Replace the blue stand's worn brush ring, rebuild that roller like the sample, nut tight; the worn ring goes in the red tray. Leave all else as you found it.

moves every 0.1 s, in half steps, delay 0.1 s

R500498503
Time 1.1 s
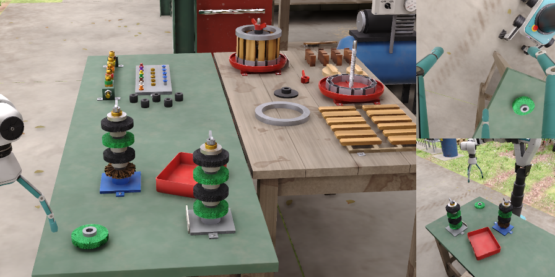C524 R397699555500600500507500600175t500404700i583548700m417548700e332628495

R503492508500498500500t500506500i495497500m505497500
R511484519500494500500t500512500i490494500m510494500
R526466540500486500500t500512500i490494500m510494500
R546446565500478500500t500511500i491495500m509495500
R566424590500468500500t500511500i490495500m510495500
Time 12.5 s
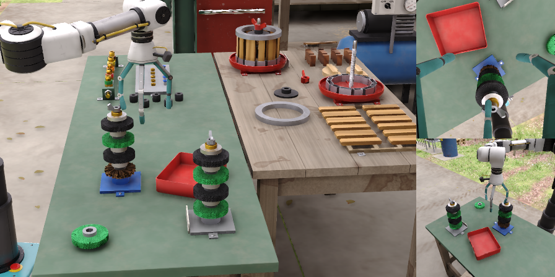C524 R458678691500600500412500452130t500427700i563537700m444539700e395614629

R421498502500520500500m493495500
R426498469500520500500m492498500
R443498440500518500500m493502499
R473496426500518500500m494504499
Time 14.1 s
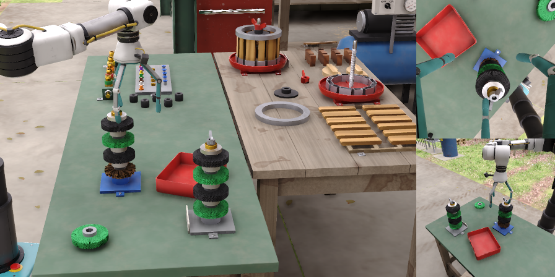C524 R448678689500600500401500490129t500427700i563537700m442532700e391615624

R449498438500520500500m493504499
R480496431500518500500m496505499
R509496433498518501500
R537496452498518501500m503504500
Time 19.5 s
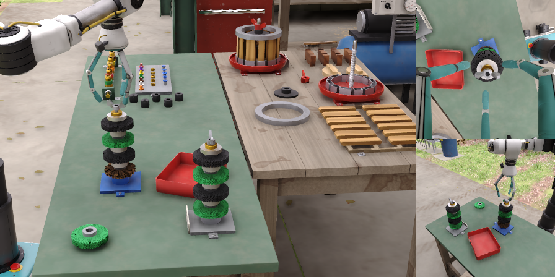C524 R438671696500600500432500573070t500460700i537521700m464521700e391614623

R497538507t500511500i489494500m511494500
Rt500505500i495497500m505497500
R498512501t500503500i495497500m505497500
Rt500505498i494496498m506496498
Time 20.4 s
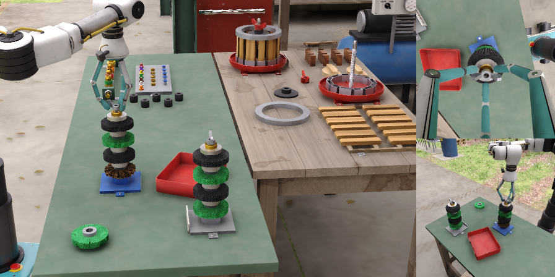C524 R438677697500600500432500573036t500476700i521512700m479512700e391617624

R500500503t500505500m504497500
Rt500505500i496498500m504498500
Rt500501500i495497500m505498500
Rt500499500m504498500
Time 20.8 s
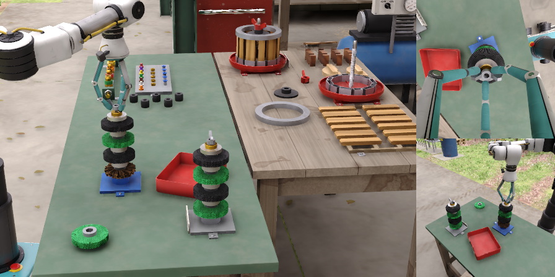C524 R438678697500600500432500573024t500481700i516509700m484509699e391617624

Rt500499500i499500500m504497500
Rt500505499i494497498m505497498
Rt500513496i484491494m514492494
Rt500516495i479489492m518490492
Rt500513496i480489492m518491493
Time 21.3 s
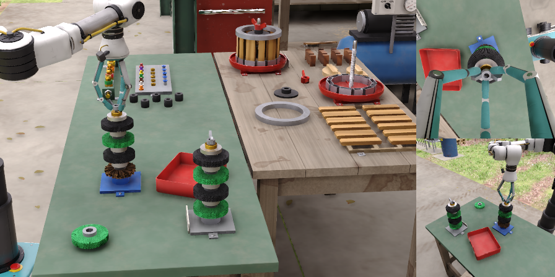C524 R438678697500600500432500573019t500483699i514508700m487507699e391617624

Rt500512496i477489490m522489491
R498498504499492498500t500514495i475488489m524488489
R498496504499454498500t500516494i472487487m527487487
R498496504500410500500i472488488m527487488
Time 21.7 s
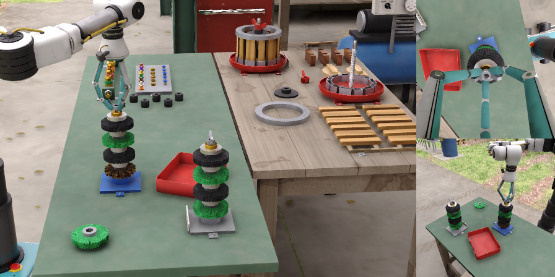C524 R438678697500600500432500573016t500486698i513506699m487507699e391617624

R498494504500372500500t500509497i480492492m519492492
R498494504500352500500i480493492
R498494504500344500500i479493492m520492492e497486495
R498494504500340500500t500510497i478492492m522491492
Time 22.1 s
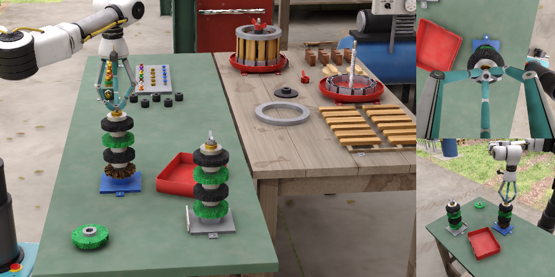C524 R438678697500600500404500528016t500486698i513507699m487507699e391617624

R498494504500340500500t500512496i476490490m525490490
R498494504500340500500t500514495i473489488m528489488
R498494504500340500500i472489487m529488487
R498494504500340500500t500514495
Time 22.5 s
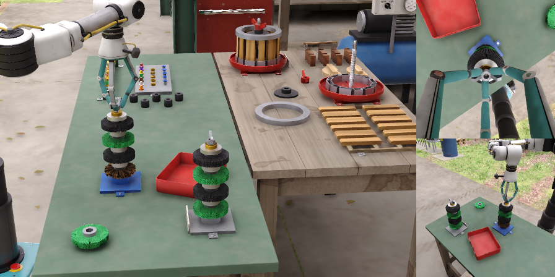C524 R438678698500600500414500448016t500487698i513507699m487507699e391615624

R497494502500340500500i472489488m528490488
R497494502500340500500
R497494502500340500500
R497496502500346500500
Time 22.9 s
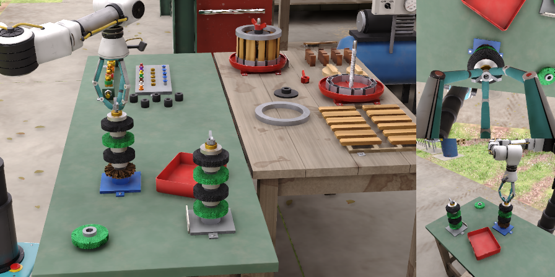C524 R438677698500600500481500402015t500487698i512507699m487507699e391614624

R497494502500386500500i472490488m528490488
R497490502500430500500
hold
Rt500506499i480494493m521494493
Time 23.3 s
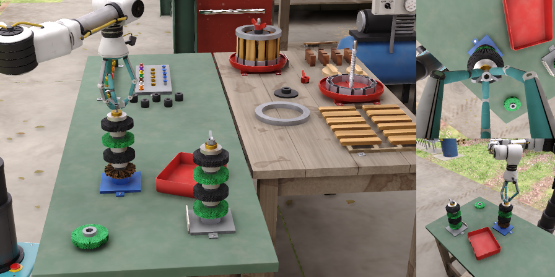C524 R438677698500600500545500411015t500488697i513508699m487508699e391614623

R498494501t500505499
Ri477494492m524493491
Ri477494491m525492490
hold
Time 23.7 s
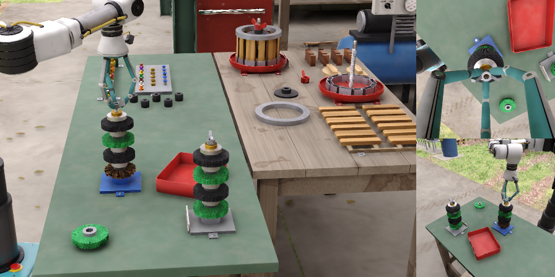C524 R438676698500600500550500413016t500487698i513508699m487508699e391613623

R497496502
R496484501
R493472493
R477470465
R459480431e436488437
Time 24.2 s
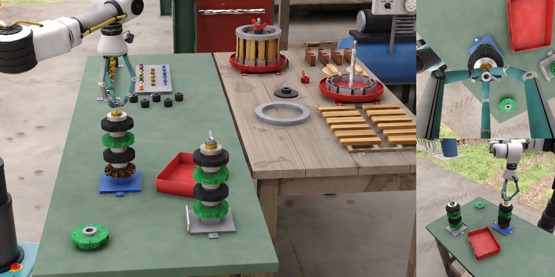C524 R438675697500600500550500413016t500487698i513508699m487508699e391613623

R441514399e408496418
R433552381t500504499i476495491m526492489
R433594381
R436620388
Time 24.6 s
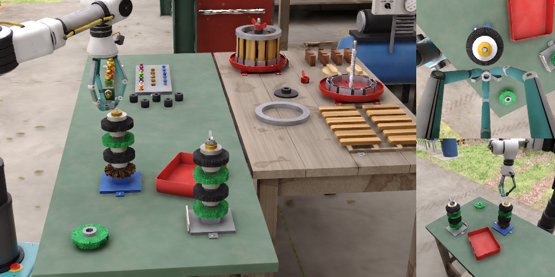C524 R431675685501600500550500413016t500487698i513508699m487508699e380612613

R441638399m525494491
R446646406
R451654417m525493490
R456660428
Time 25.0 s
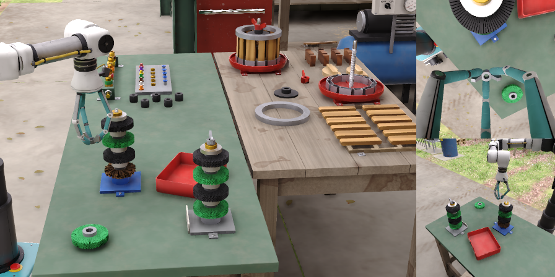C524 R422694668500600500550500413016t500487698i513508699m487508699e363617603

R469666449t500507498i473493490m528492489
R479666471t500509497i471492488m530491487
R489648488t500511496i469492487m532490486e506544513
R494622499i470493487m530491487
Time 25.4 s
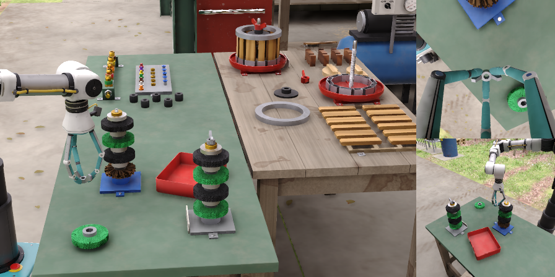C524 R417719658500600500550500413016t500487698i513508699m487508699e355624600

R498588501i470493488
R498560501t500509497
Rt500505499i474494490m526493489
Rt500502500i478495492m522494492
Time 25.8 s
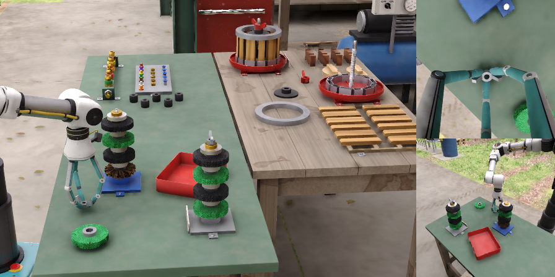C524 R417736658500600500550500413016t500488698i513508699m487509699e357629602

hold
R498500501t500504499i476494491m526492490
Rm527492489
Rm526492489
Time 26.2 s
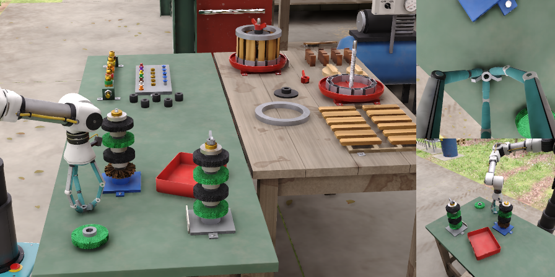C524 R417738658500600500550500413016t500487698i513508699m487509699e357630603

Rt500503499i482495494m519494493
R498496501t500501500i494499498m507498498
Rt500499500i500501500m499500500
Rt500499500i501501500m499501500
R500496503t500498500i501501500m499501500
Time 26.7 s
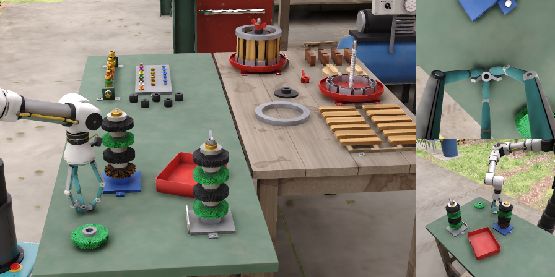C524 R417738658500600500550500413018t500486699i514508699m486509699e357630602

Rt500497500i502501500m499501500
R498494504t500494500i505503500m496503500
R498482504t500488501i509506500m491505500
R497464502t500484501i513508500m487507500
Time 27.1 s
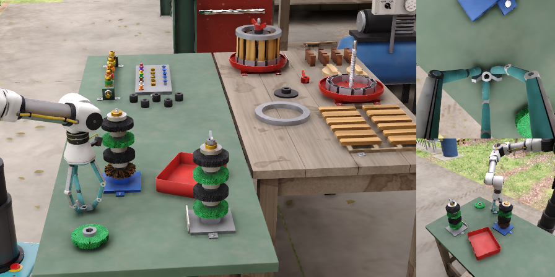C524 R417738658500600500550500413025t500482699i517509700m483510700e357630602

R498428501t500483501i514508500m485508500
R500392503t500483500i515508500m485508500
R502354510500496500500t500483500i515508500m485508500
R505332518500492500500t500483500i515509500m485508500
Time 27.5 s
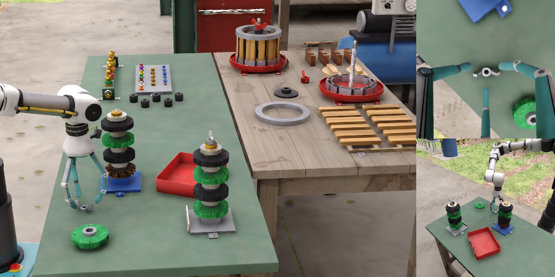C524 R417730658501600500550500413066t500460700i534519700m466520700e355627601

R514320537498480501500t500483500i515509500m485509500
R522320553498470501500e537448508
R531322569500460503500m494503500e561452521
R538326578500454503500
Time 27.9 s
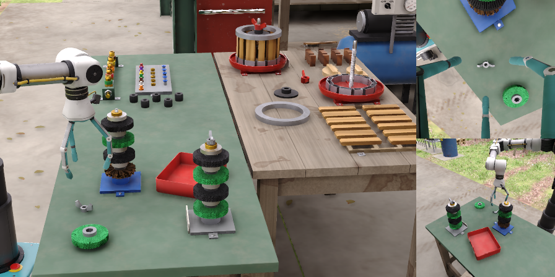C524 R419705662501600500556499417109t500439700i552530700m447530700e356619600

R545336591500446503500i501501500
R551350604500440500500
R562376623500426500500
R570412637500418500500
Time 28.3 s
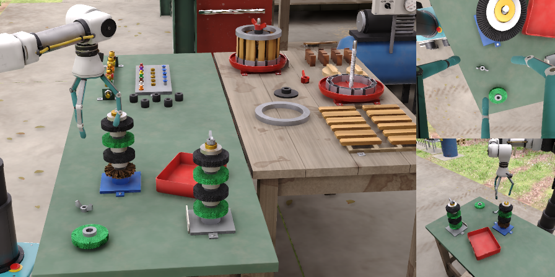C524 R425680674500600500576500435112t500438700i554531700m446531700e370613606

R564478629498424501500
R553546607500438500500
R531608569500460500500
R515644536
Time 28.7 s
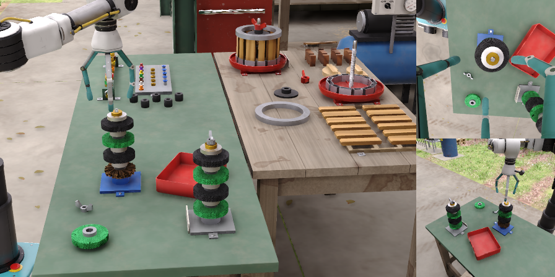C524 R436672693500600499595500469113t500438700i554532700m446531700e388611620

R504646512
R499628506e490552500
R497600502
R497572502
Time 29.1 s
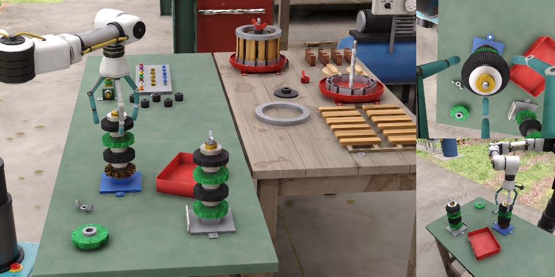C524 R438693697499600500598501478113t500438700i554532700m445531700e390620623

R497544502
hold
hold
hold
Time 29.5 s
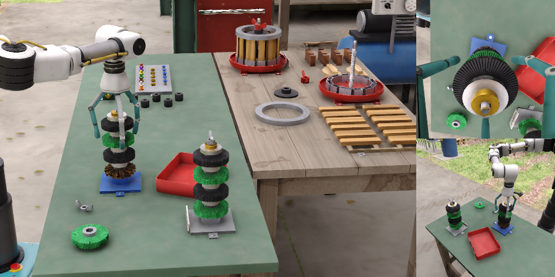C524 R438702697500600500598500478113t500438700i554532700m445531700e389624624

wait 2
R498500501t500504500i497498500m504498500
R498500501500498500500
Rt500504500i496498500
Rt500504500i496498500m504498500
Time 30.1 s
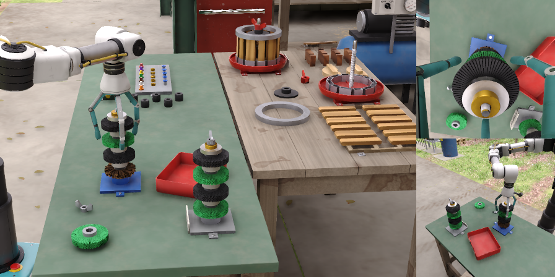C524 R438703697500600500598500478107t500441700i552530700m448530700e389624624

Rt500504500i496498500m504498500
R498498504t500505500i496497500m504498500
Rt500505500i496497500m504498500
Rt500505500i496497500m504498500
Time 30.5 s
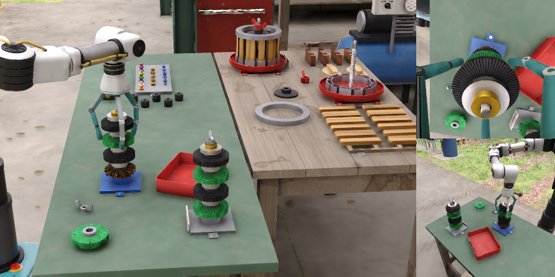C524 R438703697500600500598500479097t500446700i547528700m453527700e389624624

Rt500505500i496498500m504498500
Rt500500499i496498500m504498500
Rt500499500i500500499m500500499
R498496501t500508499i490494499m510494499
R498486501t500518498i480488497m520488497
R498472501t500523497i471484495m528484495
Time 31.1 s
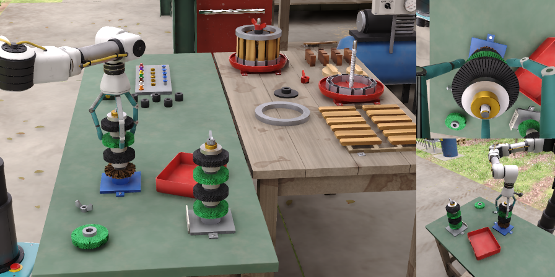C524 R438703697500600500598500479088t500450699i544525699m457525699e389624624

R500446503t500522497i472484495m528484495
R498420504
R498392504
R498374504
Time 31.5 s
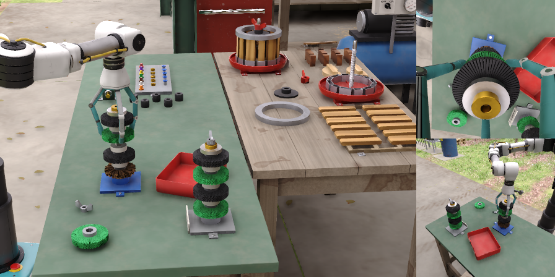C524 R438698697500600500598500479085t500452699i543525699m458525699e389622623

R498364504
R499366508
R504386527500496500500
R510414549500492500500
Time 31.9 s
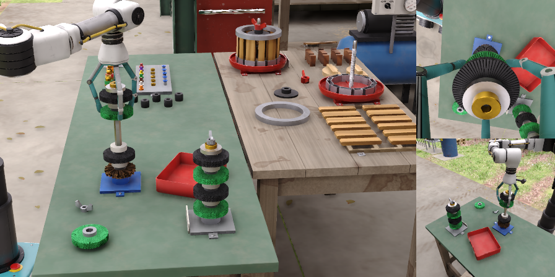C524 R438679698500600500598500479085t500452699i543525699m458525699e390614623

R518454578498488501500
R528488598497484500500
R527514601497484500500
R523532592499486498500
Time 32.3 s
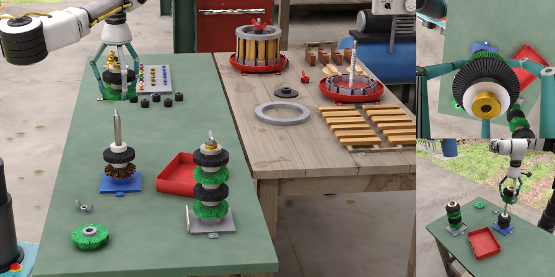C524 R440669706500600500599500484085t500452699i543525699m458525699e397610631

R517560576502488499500
R514586566502490499500
R514612558502490499500
R514628554500492500500
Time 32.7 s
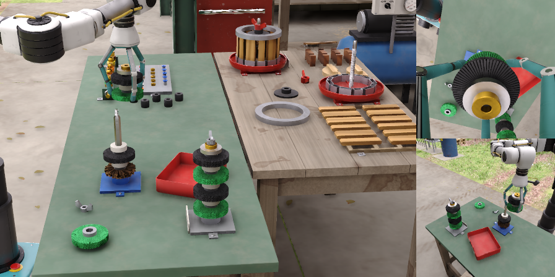C524 R444677719500600500600500491085t500452699i543525699m458525699e404613641

R512638552500492500500
R511642551502492499500
R511642551500492497500
R511642551500492497500
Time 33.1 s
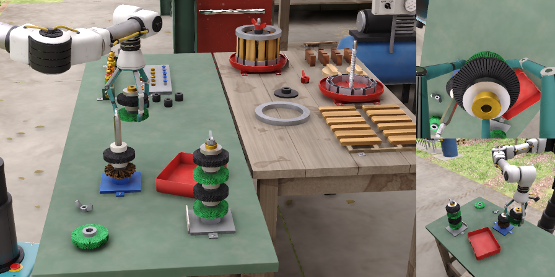C524 R446697727499600499600501495085t500452699i543525699m458525699e406623648

R512642548500492497500
R510638545500492500500
R507624534
R505606524
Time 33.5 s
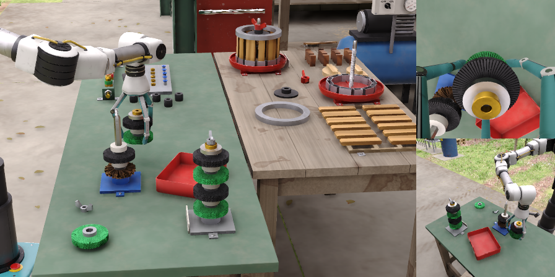C524 R448719734500600500600500499085t500452699i543525699m458525699e407633657

R500578514500498497500
R500552510
R498530504
hold
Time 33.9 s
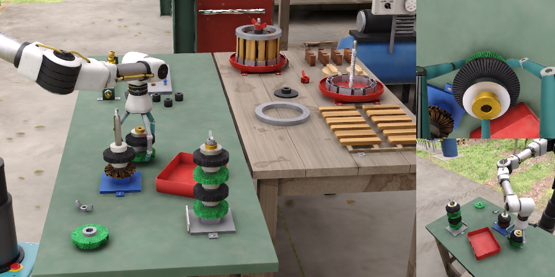C524 R449734737500600500600500501085t500452699i543525699m458525699e406640662

hold
hold
Rt500516499i479488497m521488497
R500498503t500505500i493496500m507496500
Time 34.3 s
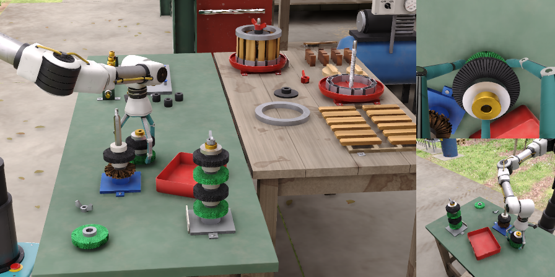C524 R449736737500600500600500501088t500451699i544526700m457525700e406641662

Rt500499500i501500500m499500500
Rt500499500i501501500m499501500
Rt500498500i501501500m499501500
R498496501t500498500i502501500m499501500
R498484501t500494500i504502500m496503500
R498464501t500490500i509505500m491505500
R498426501t500486500i513507500m487507500
R497388502t500485500i514508500m486507500
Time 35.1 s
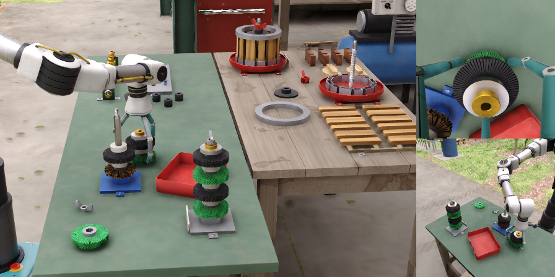C524 R449734737500600500600500501101t500443699i549529700m451529700e406640662

R497350500i509505500
R493328493
R483318475499504496500
R472318454500508493500
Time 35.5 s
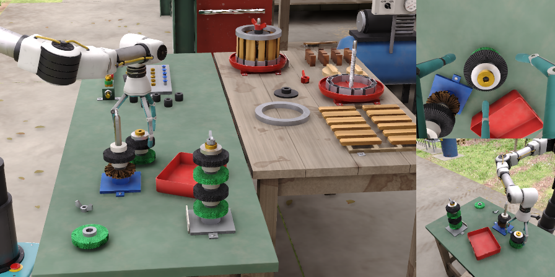C524 R449715737501600500600499501131t500428699i562536700m438536700e408631658

R462322432499512488500
R453332413499516488500
R444352393497520485500
R434380375497522482500
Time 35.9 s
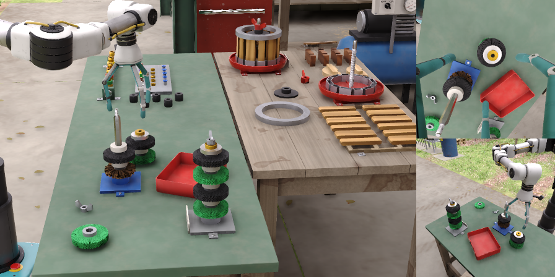C524 R445688728506600500600494496131t500428699i562536700m438536700e406618646

R425430359495524479500
R423484356495526479500
R440558388496520483500
R463618431
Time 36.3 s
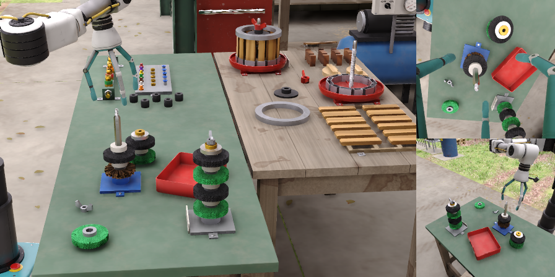C524 R436675708517599497597483484132t500428699i562536700m437536700e394610627

R482660471498506497500
R494674495
R496660501
R497634502
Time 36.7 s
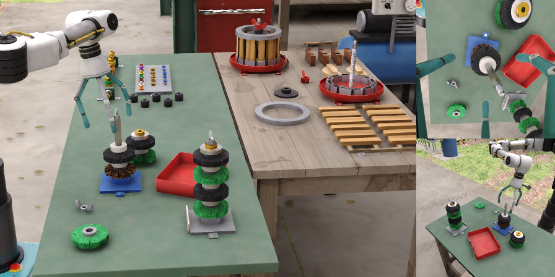C524 R432695699520598495595479479132t500428699i562536700m437536700e386619620

R497600502
R497574502
R498544501
hold
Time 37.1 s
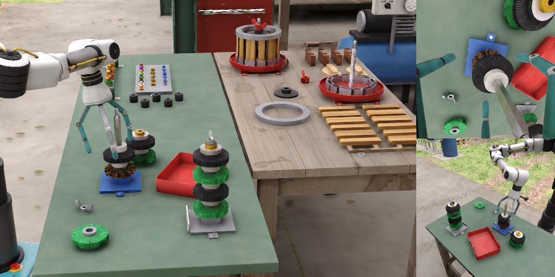C524 R432713699520598495595479479132t500428699i562536700m437536700e385628621

hold
hold
hold
hold
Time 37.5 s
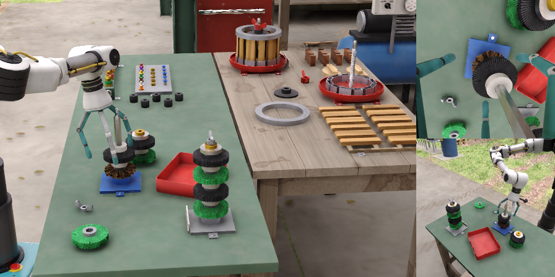C524 R432716698520598495595479479132t500428699i562536700m437536700e385629621

Rt500515501i487493501m513493501
hold
Rt500515501i488493501m513493501
Rt500513500i490494500m510494500
Rt500512501i488492500m510494500
